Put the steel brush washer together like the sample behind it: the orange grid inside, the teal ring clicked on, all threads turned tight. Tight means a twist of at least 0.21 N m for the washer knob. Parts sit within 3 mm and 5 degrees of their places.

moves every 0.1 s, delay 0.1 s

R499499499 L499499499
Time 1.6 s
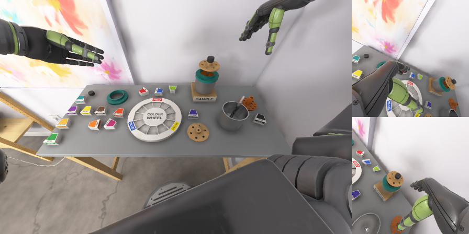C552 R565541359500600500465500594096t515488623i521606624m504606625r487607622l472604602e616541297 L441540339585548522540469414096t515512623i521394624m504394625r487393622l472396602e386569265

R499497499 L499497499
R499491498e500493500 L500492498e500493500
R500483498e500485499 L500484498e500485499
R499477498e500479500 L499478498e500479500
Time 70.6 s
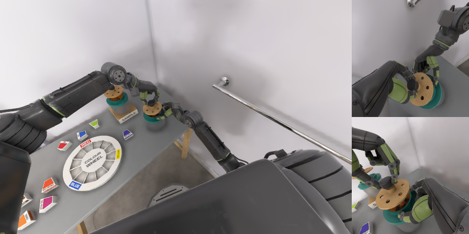C552 R477626354416555505504497600040t523509624i519585626m507544572r490540564l479540558e563626273 L468605356500600500418500443023t515475624i524437626m507437625r490457556l478458551e402561283

L498501500499543500500
L498501500499544500500
L498501500499540500500
L498501500499526500500
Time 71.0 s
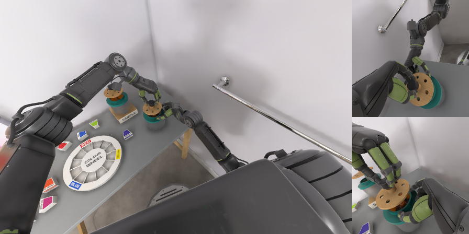C552 R477626354416555505504497600040t523509624i519585626m507544572r490540564l479540558e563626273 L468606356500600501400500503023t515475624i524437626m507437626r490457556l478458550e415563290

hold
hold
hold
Lt500492499i499506499m500503499
L498500501499498501500t501500500i500501500m500501500
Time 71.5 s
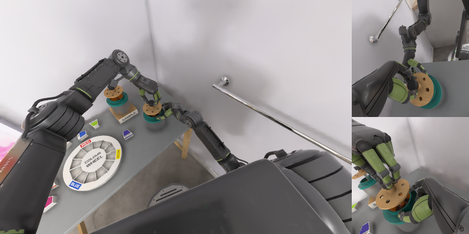C552 R477626354416555505504497600040t523509624i519585626m507544572r490540564l479540558e563626273 L468606355501600501402501518023t515475624i524437626m507437626r490457556l478458550e423561293

L498500501499495501500t500502500i500498500m500498500
L498501500499490500500t500504500i500496500m500496500e486501495
L497501501500475500500t499506500i500489499m500491500r500501502l500501501
L498500501500460500500i499491499m500492500r500503503l501502505
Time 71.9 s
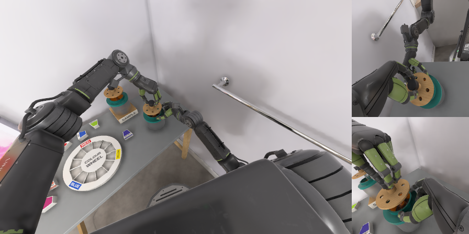C552 R477626354416555505504497600040t523509624i519585626m507544572r490540564l479540558e563626273 L468606356500600500401500510028t515478625i525434627m507435626r490457556l478458550e420561292

L498500500500454499500t500500499i499495499m500495500r500502506l500501504
L499500499500456499500t500497500i499500500r500501504l501502504e468495483
L500500500500458499500t500497500l500501504
L501500501500459499500i500501500m499501499r500500502l501501504
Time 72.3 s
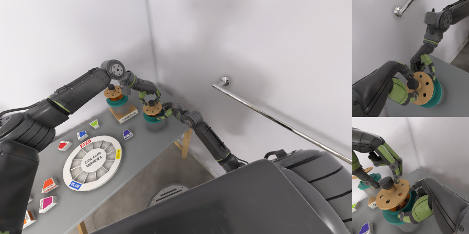C552 R477626354416555505504497600041t523509624i519585626m507544572r490540564l479540558e563626273 L468606356499600501417500444038t515480624i524427626m507427626r490460561l478461555e402561283

L500500501500459499500r500500502
L499499501499458499500r500500502
L499499501499456499500r500500502l500500501
L499499501500454500500r500500502
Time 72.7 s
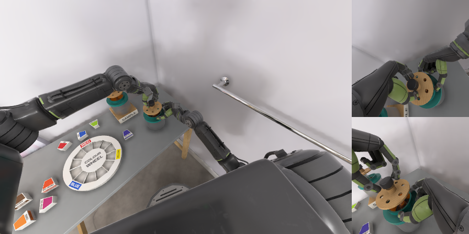C552 R477626354416555505504497600041t523509624i519585626m507544572r490540564l479540558e563626273 L468606356500600500465500406036t515479625i524427626m506428625r490460564l479461559e402557284

L499500501500450500500r500500502
L499500501500446500500
L499500501500445500500
L499500501500445500500
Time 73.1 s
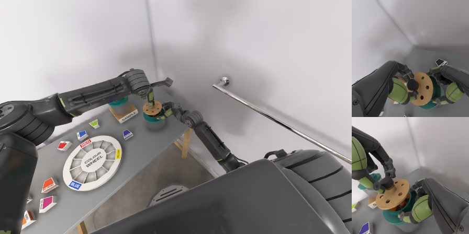C552 R477626354417555505504497600041t523509624i519585626m507544572r490540564l479540558e563626273 L467606356501600500529500404036t515479625i524427626m506428625r490460566l478461559e410557289

L499501500499445500500e550495517
L499501499499450500500e546486513
L498499499499470501500
L498499500499490501500
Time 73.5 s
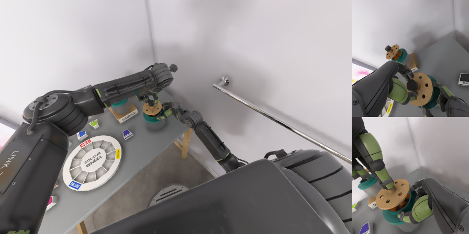C552 R477626354416555505504497600040t523509624i519585626m507544572r490540564l479540558e563626273 L467606356501600501588500453036t515479625i524427626m506428625r490460566l478461559e430555295

hold
hold
L499501500500501499500t500494500i500506500m500504501
L499500500500502499500
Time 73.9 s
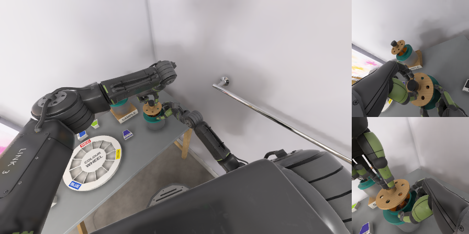C552 R477626354416555505504497600041t523509624i519585626m507544572r490540564l479540558e563626273 L467605356500600500592500461036t515479625i524427626m506428625r490460566l478461559e432555296

L498500501500502500500i500506500m500505500
L498500501500502500500t500501500i500506500m500506500
L498500501500502500500i500506500m500506500
L498500501500503500500i500506500m500505500
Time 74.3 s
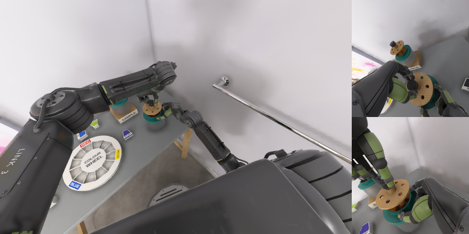C552 R477626354416555505504497600040t523509624i519585626m507544572r490540564l479540558e563626273 L467605356500600500591500459027t515476625i524434626m506434625r490460566l478461559e431555296

Lt500494499i500502499m500501499
L499500500500503500500t501487497i499503498m500502498r500500498l501500499
L499500500500505500500t501481496i499505498m500504498r500500497l501500497
L499500500500507500500i499507498m500506498
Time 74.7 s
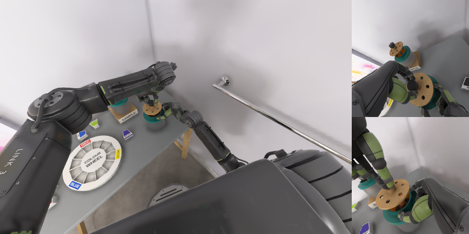C552 R477626354416555505504497600041t523509624i519585626m507544572r490540564l479540558e563626273 L467605356500600500589500455025t515477625i524437626m506436625r490460565l479461559e430555296

L498500501500512500500i499507498r500500497l501500497
L498500501500520499500t500485496m500507497r500500497l501499497
L498500501499536499500e467492491
L498500502499551500500r500500497l500500498
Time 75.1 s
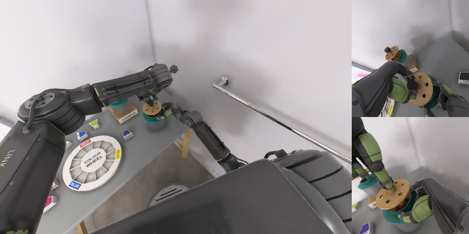C552 R477626354416555505504497600040t523509624i519585626m507544572r490540564l479540558e563626273 L467606356500600500575500434023t516475625i524437625m506436625r490460561l479461555e421553293

L498500501500558500500m500506498l500500498
L498500500500558499500r500499497l500500498e457501479
L498500500500554499500
L499501501500547500500e477495486
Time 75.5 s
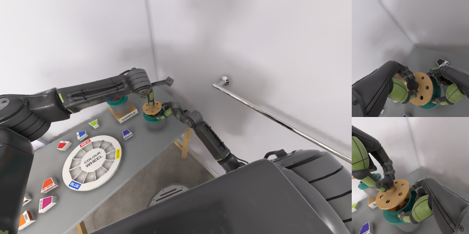C552 R477626354416555505504497600040t523509624i519585626m507544572r490540564l479540558e563626273 L467605356500600500511500401023t517475624i524437625m506436625r490460558l479460553e407553287

L499500501500544500500t498485497i498508498r499499499l500499499
L498500500500541499500
L498500501500539499500
L498501501500538499500t497486496m500507497r500499499l500499499
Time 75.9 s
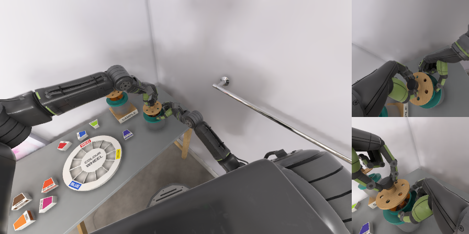C552 R477626354416555505504497600040t523509624i519585626m507544572r490540564l479540558e563626273 L468605356500600500447500415023t517474625i524436626m506436625r490458557l479460552e400553283

L498501501500540499500
L498500501500541500500
L498500501499542500500e530516515
L498501501499543500500
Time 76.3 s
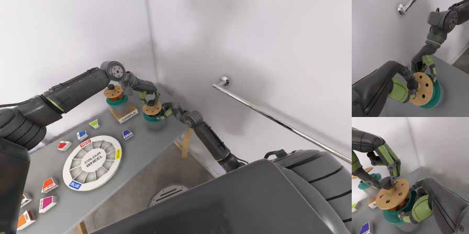C552 R477626354416555505504497600040t523509624i519585626m507544572r490540564l479540558e563626273 L468605356500600501406500466023t516474624i524435626m506435625r490458556l478459551e408561287

L498501501499543500500
L498500500500532500500
L498500500500515500500t496487496i499509497r500499500
hold
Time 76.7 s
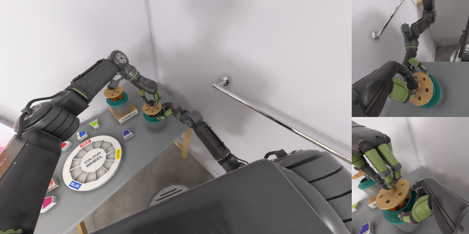C552 R477626354416555505504497600040t523509624i519585626m507544572r490540564l479540558e563626273 L468606355500600501401500514023t516474624i524436626m506435625r490458556l478459551e421561293

L498500501
hold
Lt499487497i499507498
Lt499494499i499504499m500504499
L498500501500499500500t500501500i500499500m500499500
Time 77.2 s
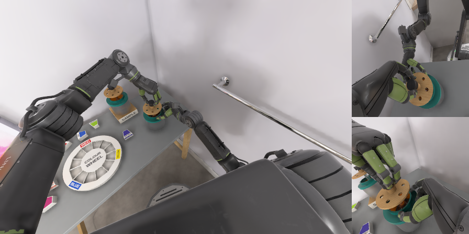C552 R477626354416555505504497600040t523509624i519585626m507544572r490540564l479540558e563626273 L468606355500600500402500518023t514474624i524436625m506435625r490457556l478459551e422560293

L498500501500496500500t500502500i500498500m500498500
L498500501499494500500t500504500i500496500m500496500
L498500501499482500500t500505500i500493500m500494500r500502502l500501501
L499501502500465500500t500503500i499492500m500494500r500502504l500501503e461504483
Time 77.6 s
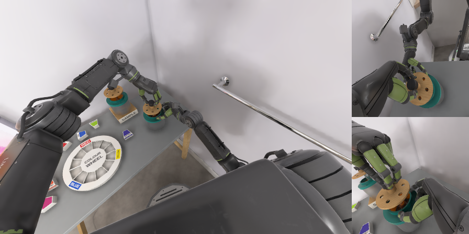C552 R477626354416555505504497600040t523509624i519585626m507544572r490540564l479540558e563626273 L468605355500600500401500513029t515476624i525433626m507432626r490457556l478459551e421561293

L498501501500455500500t500501500i499495500m500497500r500502507l501502506
L499499500500455499500i499499500l500500504
L500499500501457499500r500500503l500500502
L500500500500459499500r500500502l500500502
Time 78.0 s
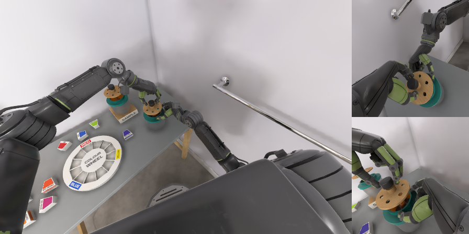C552 R477626354416555505504497600041t523509624i519585626m507544572r490540564l479540558e564626273 L468606356499600500410499456037t514479624i524426626m507427626r490459562l479460556e405561285

L499500500500460499500i500501500r500500502
L499499501500461499500
L499499501500459500500r500500502l500500502
L499500501500457500500
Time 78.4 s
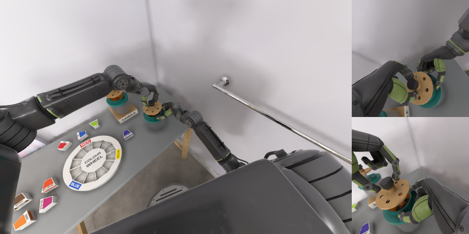C552 R477626354416555505504497600041t523509624i519585626m507544572r490540564l479540558e563626273 L468606356500600500450500413037t515479624i523428626m507427626r490459565l478460558e400556283

L499500502500454500500
L499500501500449500500
L499500501500446500500l501501501
L499500501500445500500e544499520
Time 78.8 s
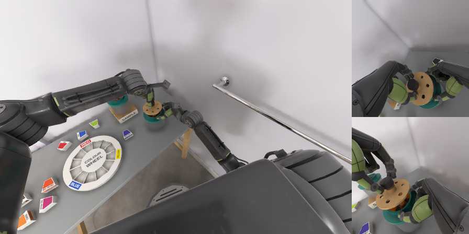C552 R477626354416555505504497600041t523509624i519585626m507544572r490540564l479540558e563626273 L467606356500600500517500401036t515479624i523428626m507427626r490459566l478460559e408556288

L498500501500444500500
L498499500499445500500e552501516
L499500499499457500500
L499500499499479500500t501499500
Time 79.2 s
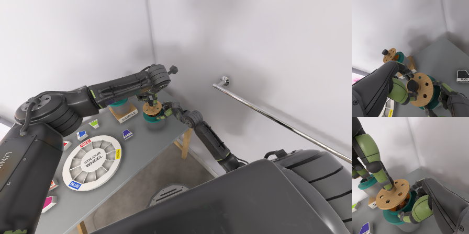C552 R477626354416555505504497600041t523509624i519585626m507544572r490540564l479540558e563626273 L467605356501600501583500445037t514479624i523428626m507427626r490459566l479461560e427556295

hold
hold
L499501500500500500500
hold
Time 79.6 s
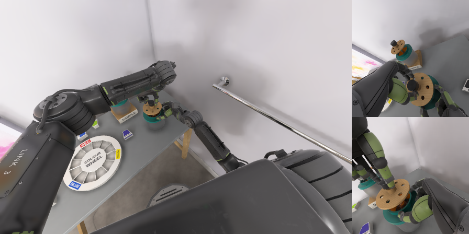C552 R477626354416555505504497600041t523509624i519585626m507544572r490540564l479540558e563626273 L467605356500600500592500461037t515479625i523428626m507427626r490459566l479461560e432556296

hold
L499500501500501500500t500495500i500505500m500506500
L499500501500502500500
L499500501500503500500t500499500i500506500m500506500
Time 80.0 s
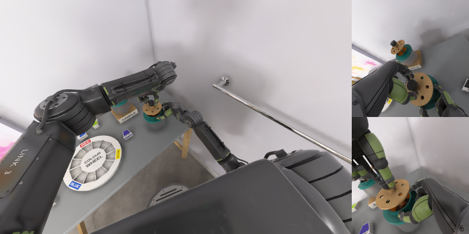C552 R477626354416555505504497600041t523509624i519585626m507544572r490540564l479540558e563626273 L467606356500600500592500460031t515477625i523431626m507431626r490459566l479461560e432556296

Lt500501500i500506500m500506500
L498500500500502500500i500506500m500506500
L498500500500503500500i500506500m500506500
Lt500497499i500501499m500501499
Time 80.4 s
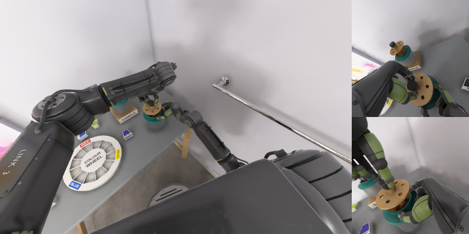C552 R477626354416555505504497600041t523509624i519585626m507544572r490540564l479540558e563626273 L467606356500600501590500457027t515479625i524437626m507436626r490459566l479461560e431556296

L500500500499502500500t500490498i500503499m500502498r500500499l500499499
L500500500499504500500t500485497i499504498m499504497r500500497l500500497e497497499
L499500501500507499500t500484496i499507498m499507497l501500497e493495499
L499500501500513499500t500485497i499508498r500500497l501500497
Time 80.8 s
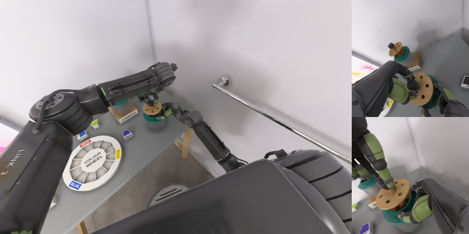C552 R477626354416555505504497600041t523509624i519585626m507544572r490540564l479540558e563626273 L467606355500600500588500452025t516476624i524437625m506436625r490459564l479461558e430556296

L498500501500521500500m500508498r500500497l501499497
L498500501500536500500
L499500501500551500500r500500497l500500498e454496484
L499501501500558499500r500500497l500500498
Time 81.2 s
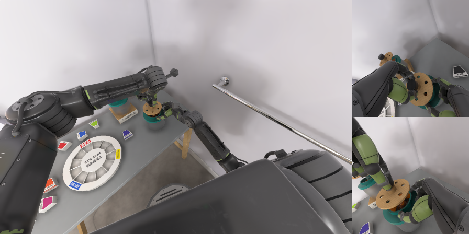C552 R477626354416555505504497600041t523509624i519585626m507544572r490540564l479540558e563626273 L467606356500600500561500420024t515477624i524438626m506438626r490459561l479460555e421555293

L499501500500558499500
L499501500500552500500m500506497r500499497l500499498e469499483
L499501500500547500500e478495487
L499501500500543499500
